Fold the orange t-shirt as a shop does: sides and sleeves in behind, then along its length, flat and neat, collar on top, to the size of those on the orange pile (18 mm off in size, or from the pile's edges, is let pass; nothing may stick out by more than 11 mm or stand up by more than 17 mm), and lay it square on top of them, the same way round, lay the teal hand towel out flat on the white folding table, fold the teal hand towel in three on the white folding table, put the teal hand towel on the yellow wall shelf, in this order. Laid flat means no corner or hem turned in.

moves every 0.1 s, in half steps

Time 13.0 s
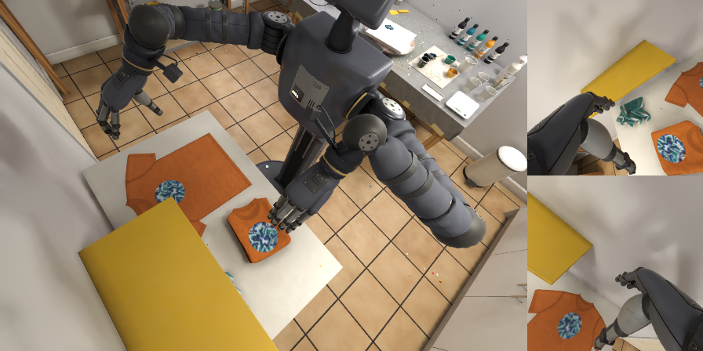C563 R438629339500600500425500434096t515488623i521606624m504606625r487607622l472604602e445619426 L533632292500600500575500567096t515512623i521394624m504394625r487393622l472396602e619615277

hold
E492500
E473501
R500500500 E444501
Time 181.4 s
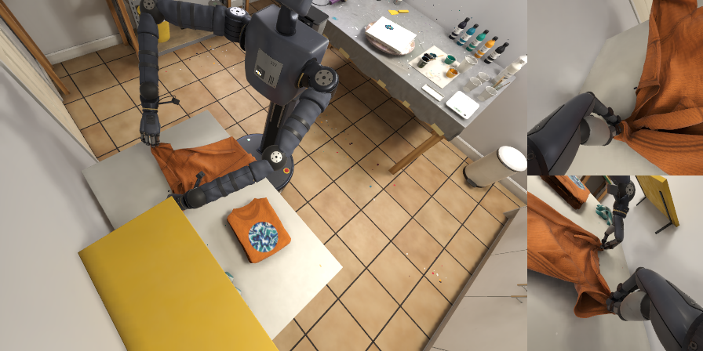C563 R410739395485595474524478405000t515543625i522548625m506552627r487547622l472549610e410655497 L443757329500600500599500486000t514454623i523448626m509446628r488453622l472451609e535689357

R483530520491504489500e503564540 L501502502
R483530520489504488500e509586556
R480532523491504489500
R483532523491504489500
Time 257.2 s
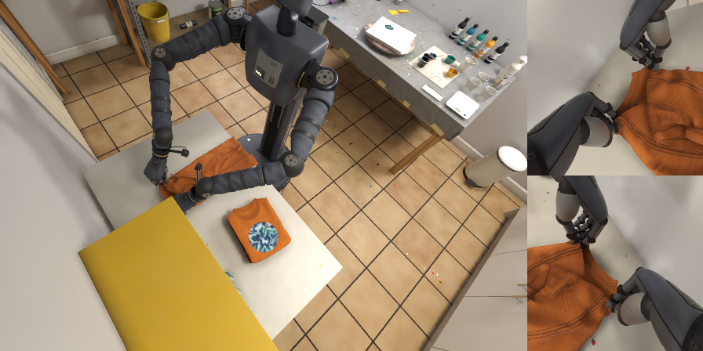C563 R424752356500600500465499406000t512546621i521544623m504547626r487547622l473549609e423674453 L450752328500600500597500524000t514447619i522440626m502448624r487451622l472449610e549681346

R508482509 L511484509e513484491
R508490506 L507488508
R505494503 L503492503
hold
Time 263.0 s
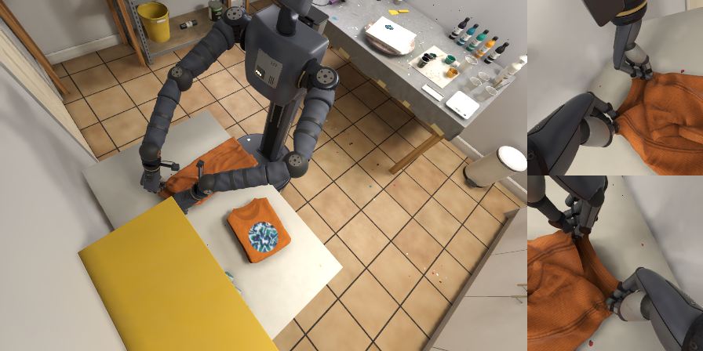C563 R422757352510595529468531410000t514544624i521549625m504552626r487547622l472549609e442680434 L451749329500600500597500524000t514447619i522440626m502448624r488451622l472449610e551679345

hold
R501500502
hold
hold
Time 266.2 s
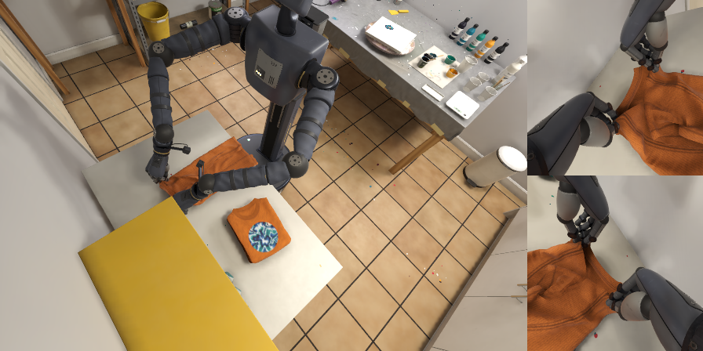C563 R426749357501600501465501406000t512547623i522547624m501553626r487547622l472549609e422670454 L451749329500600500597500524000t514447619i522440626m502448624r488451622l472449610e551679345

hold
hold
hold
R501496502 L503496503
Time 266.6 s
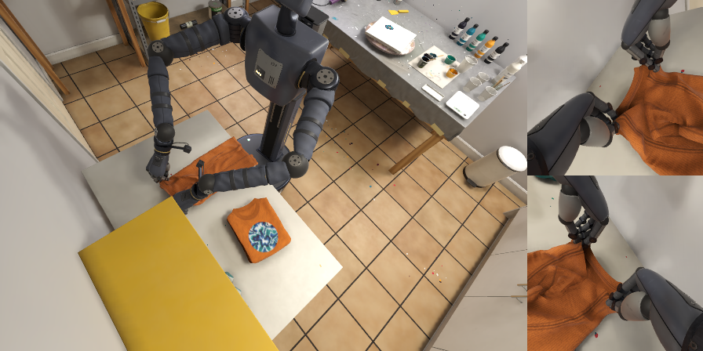C563 R426749358500600500465500406000t512547623i522547624m501553626r487547622l472549609e422670455 L451749329500600500597500524000t514447619i522440626m502448624r488451622l472449610e551679345

R504492505 L505492506
R507484508e495484504 L509486508
R511478512 L512480511
R513472515 L517476514
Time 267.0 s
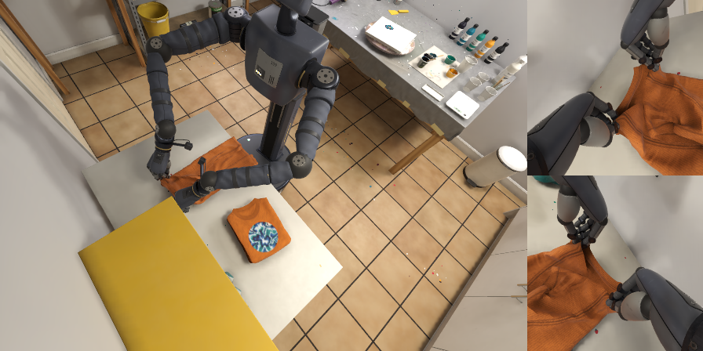C563 R427746359500600500465500406000t512547623i522547624m501553626r487547622l472549609e421667456 L453746331500600500597500524000t514447619i522440626m502448624r488451622l472449610e553677344

R517470517 L520474517
R517468517 L519470515
R516470518 L519470518
R516470518 L519472518
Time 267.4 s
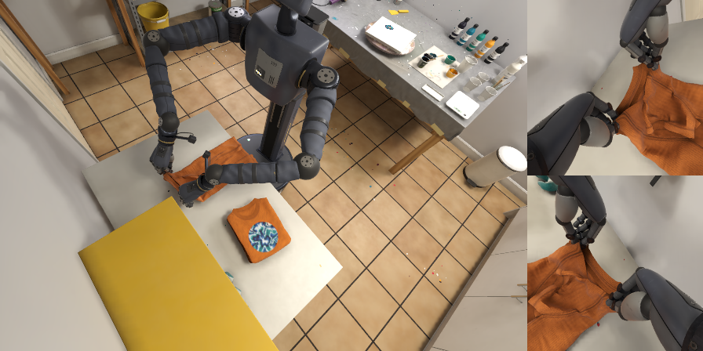C563 R431738363500600500465500406000t512547623i522547624m501553626r487547622l472549609e418664460 L458739335500600500597500524000t514447619i522440626m502448624r488451622l472449610e559674341

R517470517 L519472518
R520472517500500503500 L520472517498500501500
R519470518e494476511 L520474517
R519470518498500501500 L520474517498500501500e523482493
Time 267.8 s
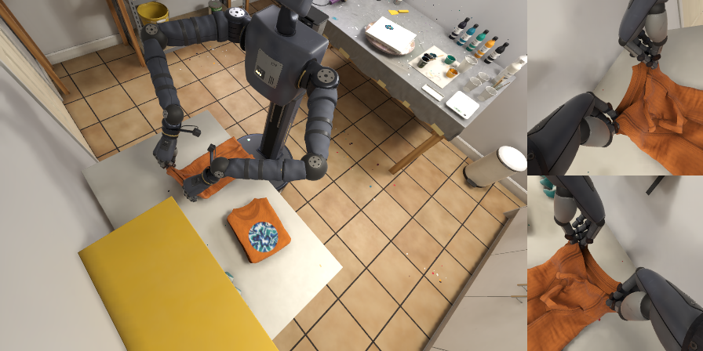C563 R435732367499600499465499406000t512547623i522547624m501553626r487547622l472549609e417660463 L462734339499600499597501524000t514447619i522440626m502448624r488451622l472449610e564671340

R520472520498500501500 L519472518498500501500
R521472518498500501500 L517472520497500503500
R520472520498500501500 L519474518
R521472518497500503500 L520474517498502501500
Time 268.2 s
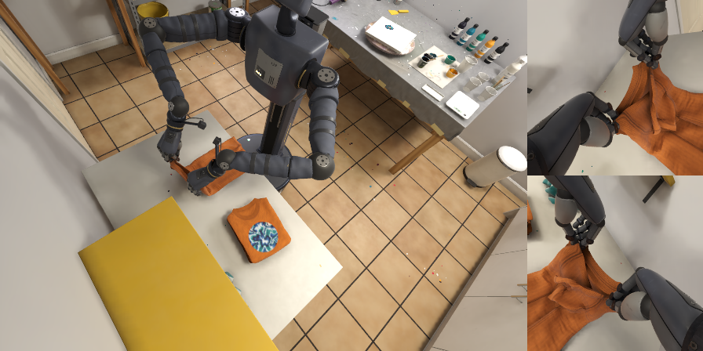C563 R440726371498600497465497406000t512547623i522547624m501553626r487547622l472549609e415656466 L466727343497600497597503524000t514448619i522440626m502448624r488451622l472449610e569668339

R521474518498500504500 L521474518500500503500
R520474520498500504500 L521476521498500504500
R521476521495500504500 L523476520495500504500
R524478521495500504500 L521478521494500505500
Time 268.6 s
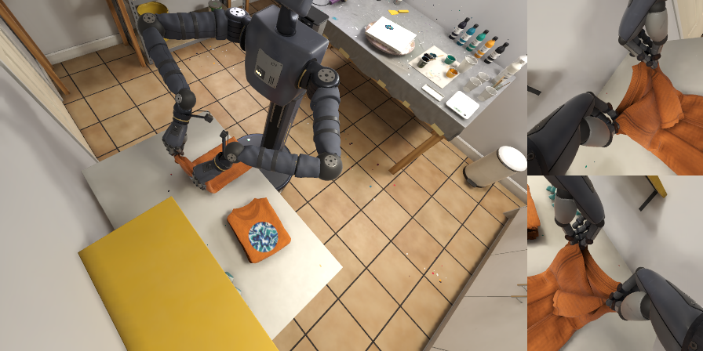C563 R444721375494600494465493406000t512548623i522547624m501553626r487547622l472549609e415654468 L471722347494600495597507524000t514448619i522440626m502448624r488451622l472449610e575666338

R524478521495500507500 L524478521494500505500
R524478521495500507500 L525480523495500507500
R525478523495500507500 L524480521495500507500
R523482523495500507500 L523482520495500504500
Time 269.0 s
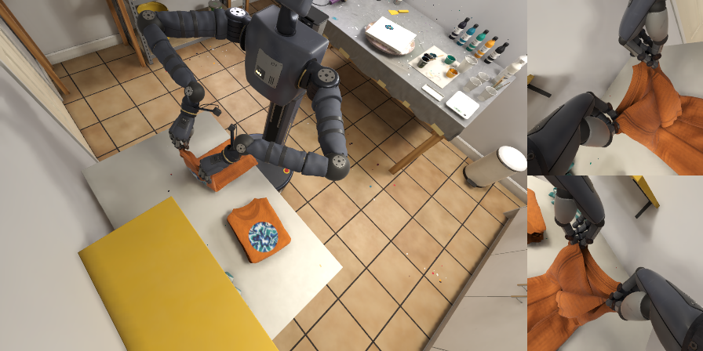C563 R449716380489599491466488407000t512548623i522547624m501553626r487547622l472549609e414653470 L476718351489599491596513523000t514448619i522440626m502448624r488451622l472449610e581666338

R519486518495500504500e500490503 L519486518495500504500
R513490512497500503500 L513490512
R509494508 L509494508498500501500
R504498505
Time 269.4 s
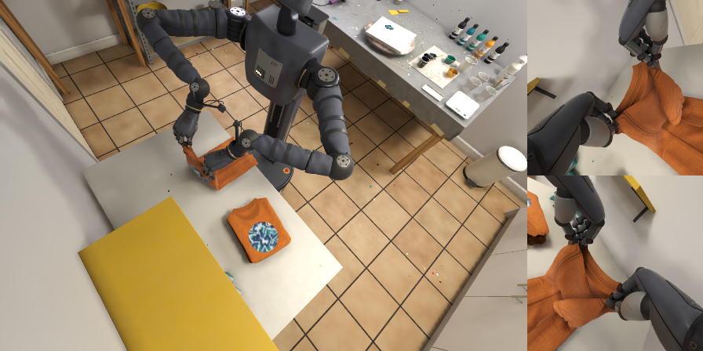C563 R452714382487599489466485407000t512548623i522547624m501553626r487547622l472549609e414651471 L478716354488599488596515523000t514448619i522440626m502448624r488451622l472449610e584666338

hold
hold
R500500500498500501500
hold
hold
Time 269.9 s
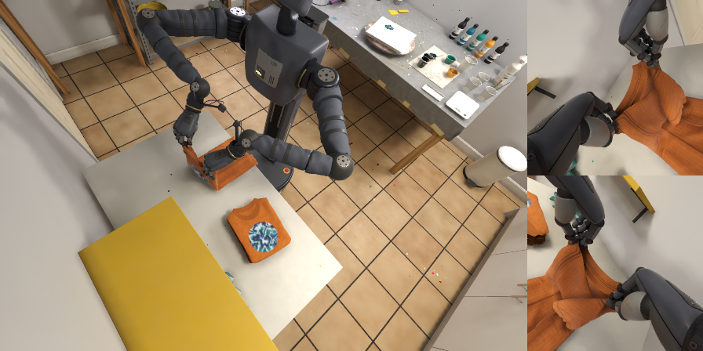C563 R452714383487598488466484407000t512548623i522547624m501553626r487547622l472549609e414652471 L478716354488599488596515523000t514448619i522440626m502448624r488451622l472449610e584666338

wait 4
R499500498 L499500498
R497500497 L497500497 B498500500
R496500495 L496500495 B496500500
R495498494 L495498494 B495500500
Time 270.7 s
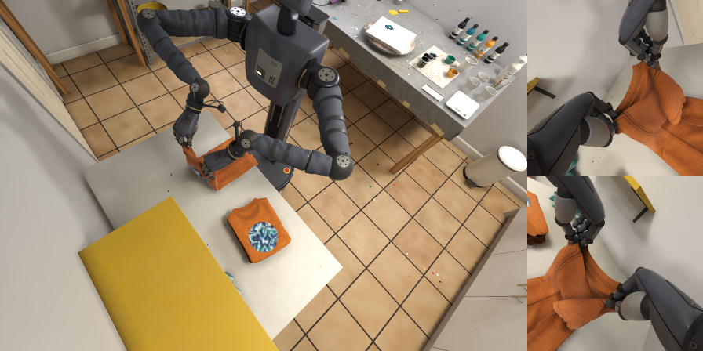C563 R452714382487598488466485407000t512548623i522547624m501553626r487547622l472549609e415652471 L478716354488599489596515523000t514448619i522440626m502448624r488451622l472449610e584666339

R493498492 L493498492 B494500500
R491498489 L491500489 B493500500
R489500488 L489500488 B492500500
R488500486 L488498486 B491500500
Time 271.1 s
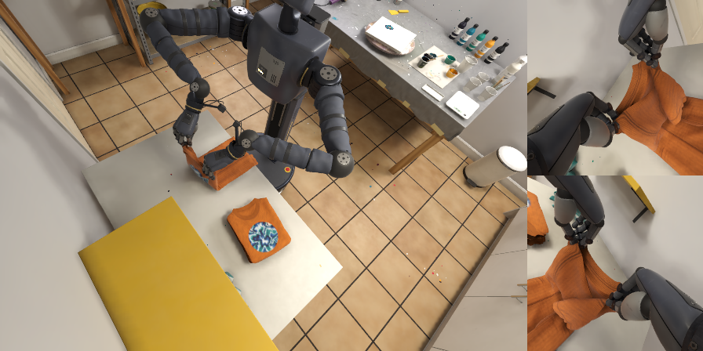C563 R452714382487598488466485407000t512548623i522547624m501553626r487547622l472549609e417652473 L478716354488599489596515523000t514448619i522440626m502448624r488451622l472449610e585666341

R487500485 L487498485e490490498 B490500500
R486498483 L486498483 B489500500
R484498482 L484498482 B488500500
R484498482e503494492 L484500482 B487500500
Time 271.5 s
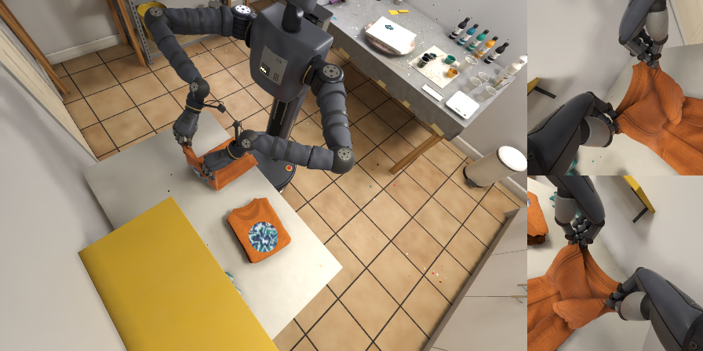C563 R452714382487598488466485407000t512548623i522547624m501553626r487547622l472549609e420652475 L478716353488599489596515523000t514448619i522440626m502448624r488451622l472449610e586664344

R483500480e503492492 L483500480 B486500500
R482498479 L482500479 B486500500
R479500479 L480500477498500501500 B485500500
R479500476 L479498476 B485500500
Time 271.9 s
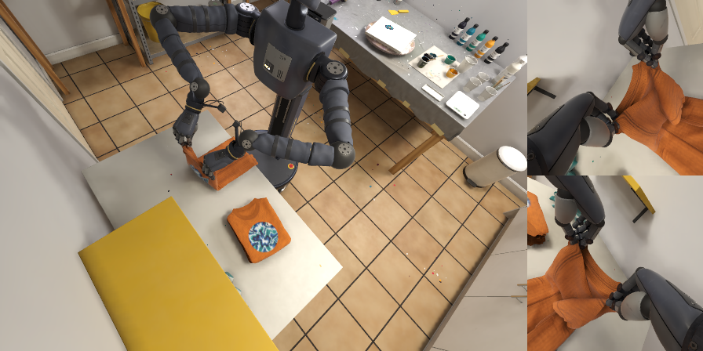C563 R452714382487598488466485407000t512548623i522547624m501553626r487547622l472549609e425651478 L478716353487599488596515523000t514448619i522440626m502448624r488451622l472449610e586664349

R479500476 L479500476 B484500500
R479498476 L479500476 B484500500
R479500476 L479500476 B483500500
R479500476 L479498476 B483500500
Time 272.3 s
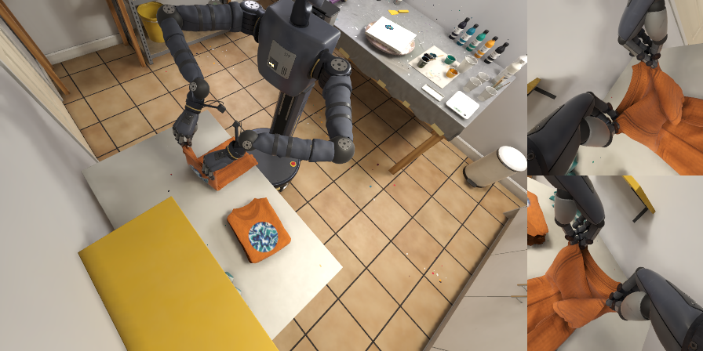C563 R452714382487598489466485407000t512548623i522547624m501553626r487547622l472549609e430652481 L478716353487598488596515523000t514448619i522440626m502448624r488451622l472449610e587664354

R479498476 L478498474 B483500500
R478498474e507492486 L478498474 B483500500
R478500474e507492486 L478500474 B483500500
R479498476e505502488 L479500476 B483500500
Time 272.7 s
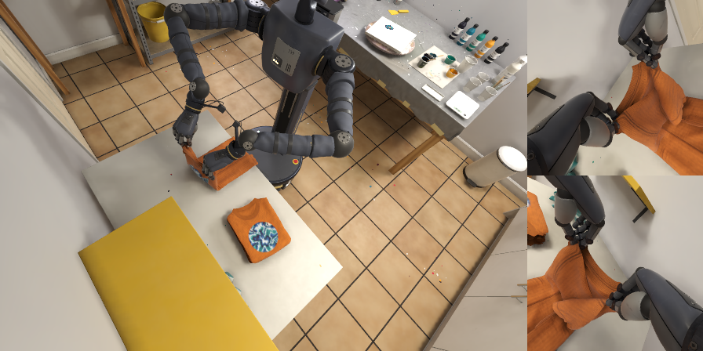C563 R452714382487598488466485407000t512548623i522547624m501553626r487547622l472549609e437651484 L478716353487598488596515523000t514448619i522440626m502448624r488451622l472449610e587664360

R477500477e505506488 L480500475 B484500500
R477500477e507500486 L480500477 B484500500
R480500477e507500486 L480500477 B485500500
R480498477 L480498477 B485500500
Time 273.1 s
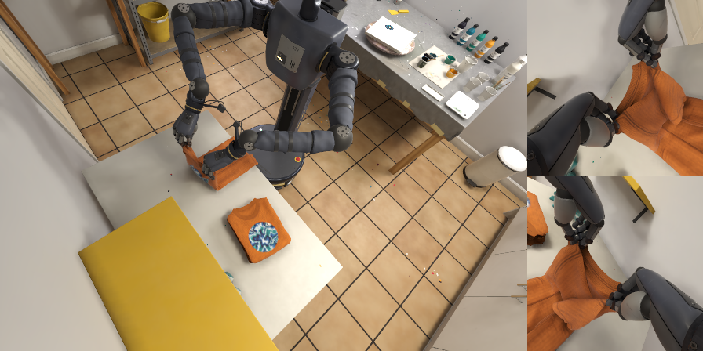C563 R452714382487598488466485407000t512548623i522547624m501553626r487547622l472549609e443652486 L478716353487598488596515523000t514448619i522440626m502448624r488451622l472449610e587664366

R482500479 L482500479 B486500500
R483500480 L483500480 B486500500
R484500482 L483498480 B487500500
R484498482 L484498482 B488500500
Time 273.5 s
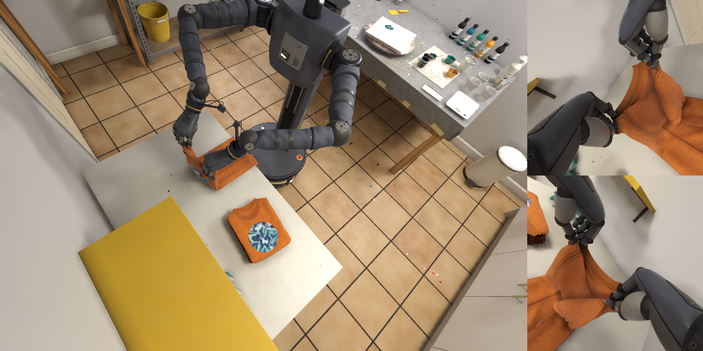C563 R452714382487598488466485407000t512548623i522547624m501553626r487547622l472549609e448653488 L478716353487598488596515523000t514448619i522440626m502448624r488451622l472449610e587665372

R486498483 L486500483 B489500500
R487500485 L488500484 B490500500
R488500486 L488500486 B492500500
R491500489 L491500489 B493500500
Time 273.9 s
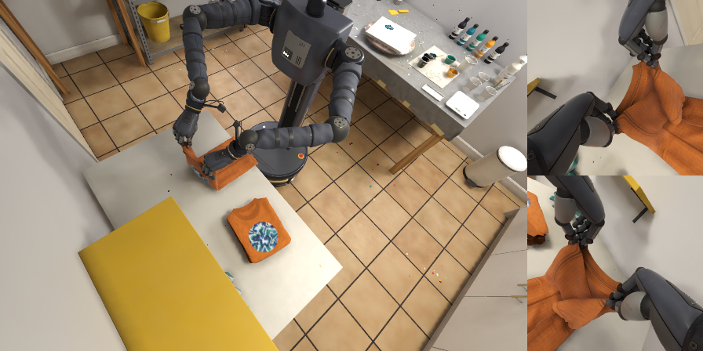C563 R452714382487598488466484407000t512548623i522547624m501553626r487547622l472549609e452653489 L478716353487598488596515523000t514448619i522440626m502448624r488451622l472449610e586665376

R492500491 L491500489 B493500500
R493500492 L493500492 B494500500
R495500494 L496500495 B496500500
R495500497 L496500495 B497500500
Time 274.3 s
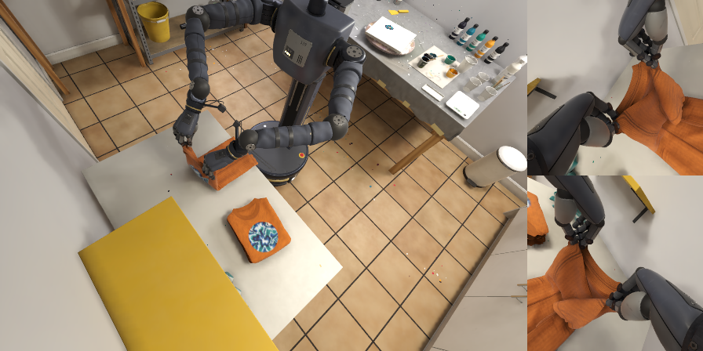C563 R452714382487598488466484407000t512548623i522547624m501553626r487547622l472549609e455654489 L478716354487598488596515523000t514448619i522440626m502448624r488451622l472449610e586665378

R497500497
L499500498
hold
hold
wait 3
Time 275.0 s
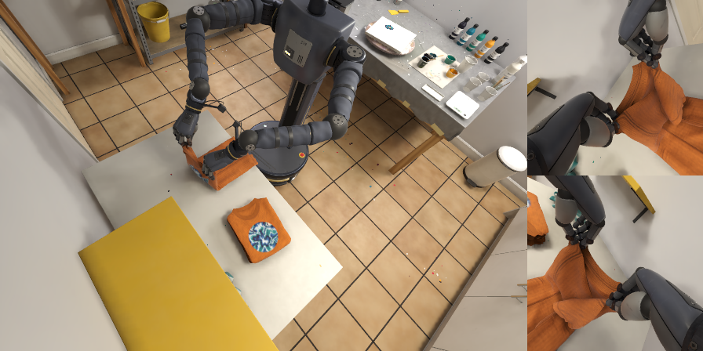C563 R452714382487598488466484407000t512548623i522547624m501553626r487547622l472549609e455654489 L478716353487598488596515523000t514448619i522440626m502448624r488451622l472449610e586666379

R504500505498500501500 L503500503498500501500
R509500508 L508500506
R515500514495500504500 L515500514497500505500
R521500521495500507500 L520500520495500507500
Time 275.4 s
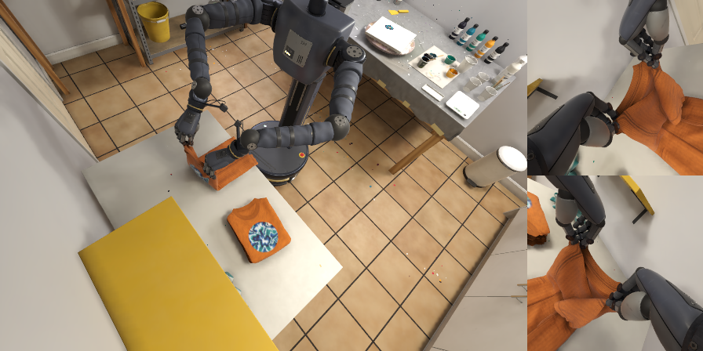C563 R453714384485598486466482408000t512548623i522547624m501553626r487547622l472549609e454654491 L479716355485598487596518523000t514448619i522440626m502448624r488451622l472449610e589666378

R528502526494500508500 L527502525494500508500
R529504528492500509500 L529504528494500508500
R531506529492500509500 L529506528492500509500
R528508529494500508500 L528504526492500509500
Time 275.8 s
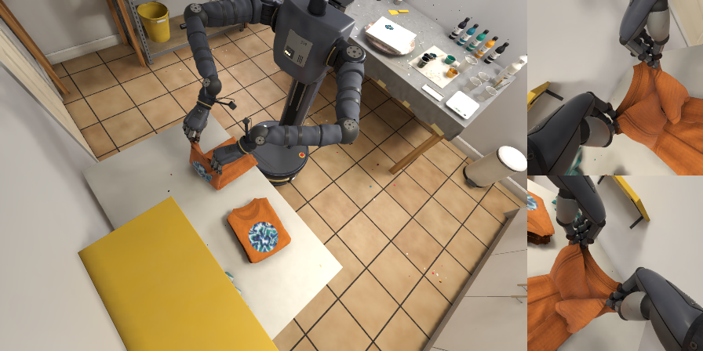C563 R459715389479596482468476408000t512548623i522547624m501553626r487547622l472549609e451656495 L484717359480596482595524522000t514448619i522440626m502448624r488451622l472449610e598668376

R529508528492500507500e492508515 L528506526491500508500
R529508528492500509500e494508511 L528506526491500508500
R528512526492500509500e495514510 L528510526492500509500e521512500
R528516526492500509500 L528514526492500509500e538526504
